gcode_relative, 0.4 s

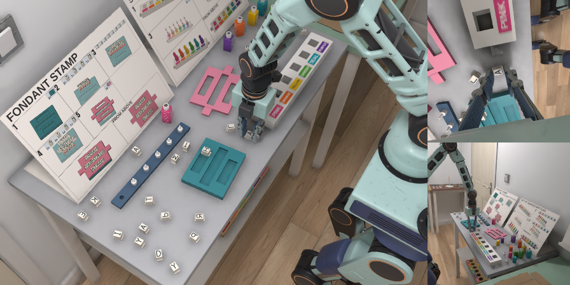R 415 37 32, 0 1 -100, -100 -8 -1, 26. Base. Camera 75 722 1156, 30 -45 -84, -83 -55 0

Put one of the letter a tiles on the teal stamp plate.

G91 G1 X-0.3 Y0.4 Z-2.0 A-0.3 B0.4 C0.0 S12.1
